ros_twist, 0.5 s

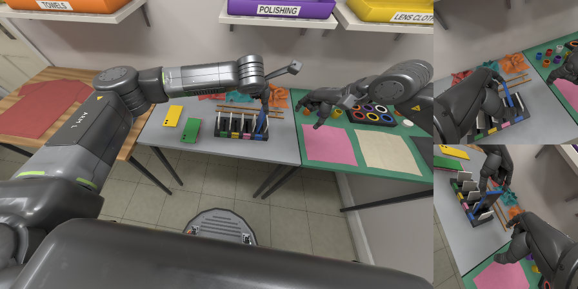R 491 -254 171, 0 0 -100, 83 55 0, 50, tips 15 2 125, 15 91 126, 7 44 74, -10 41 66, -21 39 60. L 538 -115 173, 0 -40 -92, -100 0 0, 43, tips 15 -8 124, 14 -87 125, 6 -45 62, -10 -43 56, -22 -42 51. Base. Head 8 54. Camera 98 8 555, 52 8 -85, 14 -99 -1

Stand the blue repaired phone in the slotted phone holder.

right_twist: {linear: {x: 0.000, y: 0.000, z: 0.000}, angular: {x: 0.00, y: 0.00, z: 0.00}}
right_gripper: {position: 0.050}
right_thumb: {thumb_x: 0.000, thumb_y: 0.000, thumb_z: 0.000}
right_index: {index_x: 0.000, index_y: 0.000, index_z: 0.000}
right_middle: {middle_x: 0.000, middle_y: 0.000, middle_z: 0.000}
right_ring: {ring_x: 0.000, ring_y: 0.000, ring_z: 0.000}
right_little: {little_x: 0.000, little_y: 0.000, little_z: 0.000}
left_twist: {linear: {x: -0.001, y: -0.007, z: -0.004}, angular: {x: 0.00, y: 0.00, z: 0.02}}
left_gripper: {position: 0.028}
left_thumb: {thumb_x: 0.000, thumb_y: 0.000, thumb_z: 0.000}
left_index: {index_x: 0.000, index_y: 0.000, index_z: 0.000}
left_middle: {middle_x: 0.000, middle_y: 0.000, middle_z: 0.000}
left_ring: {ring_x: 0.000, ring_y: 0.000, ring_z: 0.000}
left_little: {little_x: 0.000, little_y: 0.000, little_z: 0.000}
cmd_vel: {linear: {x: 0.000, y: 0.000}, angular: {z: 0.000}}
head: {pan: 0.00, tilt: 0.00}
